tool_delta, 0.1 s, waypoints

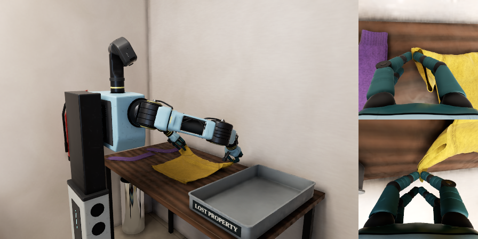R 322 479 1342, 31 73 60, -75 -20 63, 0, tips 18 -4 131, 19 11 132, -19 6 132, -19 -5 132. L 28 503 1645, 65 73 20, 49 -20 -85, 0, tips 19 -3 129, 19 -18 131, -19 -40 131, -19 37 131. Base. Camera 562, 0 18 98, 100 0 0

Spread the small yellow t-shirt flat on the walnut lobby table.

R517492528500520506500t500512494i500482492m500482490r500519490 L485494520500480494501t500493496i500516494m500499500r500500500 B500499500
